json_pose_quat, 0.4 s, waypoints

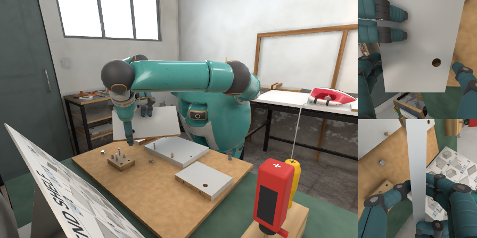R 489 55 197, 40 57 -72, 32 64 69, 12, tips 0 -14 144, 12 15 146, -12 15 145. L 556 49 185, -41 -58 -71, 40 58 -71, 118, tips 0 68 146, 12 -67 147, -12 -67 147. Base. Camera 874 567 391, -69 -64 -32, -67 74 -3
{"right": {"position": [0.489, 0.055, 0.197], "rotation": [0.132, 0.232, 0.897, 0.352], "gripper": 0.012, "thumb": [0.000, -0.014, 0.144], "index": [0.012, 0.015, 0.146], "middle": [-0.012, 0.015, 0.145]}, "left": {"position": [0.556, 0.049, 0.185], "rotation": [0.117, -0.277, -0.881, 0.365], "gripper": 0.118, "thumb": [0.000, 0.068, 0.146], "index": [0.012, -0.067, 0.147], "middle": [-0.012, -0.067, 0.147]}, "base": [0.000, 0.000, 0.000]}

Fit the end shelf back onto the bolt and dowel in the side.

{"right": {"position": [0.489, 0.055, 0.198], "rotation": [0.132, 0.232, 0.897, 0.353], "gripper": 0.000, "thumb": [0.000, 0.013, 0.129], "index": [0.012, -0.007, 0.136], "middle": [-0.012, -0.006, 0.136]}, "left": {"position": [0.560, 0.056, 0.193], "gripper": 0.119, "thumb": [0.000, 0.069, 0.146], "index": [0.012, -0.068, 0.147], "middle": [-0.012, -0.068, 0.147]}}
